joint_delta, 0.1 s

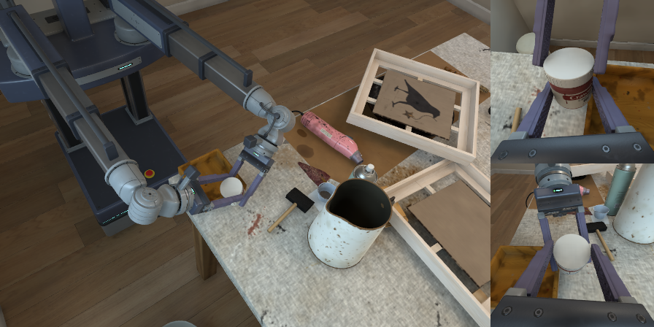R joints -4 168 157 64 -85 95, 781 94 121, 3 90 -43, 100 -5 -5, 59. L joints 9 134 154 -130 85 -89, 780 107 71, 21 -73 -65, -97 -24 -5, 56. Torso joints 496. Camera 1154 -192 873, -45 39 -81, 57 82 8

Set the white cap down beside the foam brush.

R501519519501408413490 L500521520497600457490
